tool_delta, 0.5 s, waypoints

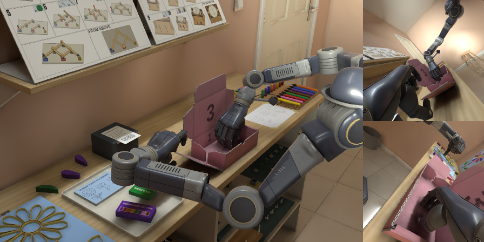R 193 710 1271, -6 100 0, -62 -4 -78, 22, tips 15 32 123, 21 69 125, 4 69 125, -12 69 122, -27 72 109. L 7 616 1032, 36 70 61, -42 71 -57, 31, tips 16 -15 107, 16 -78 108, 6 -44 74, -10 -40 66, -22 -39 59. Base. Camera 727, 1 44 90, 100 -2 0

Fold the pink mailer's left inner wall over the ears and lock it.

R501493517505500499512t500487503i500499501m500500500l500500500 L499501501500500500564t499527516i505473517m498444552r496443557l494451547 B500500500
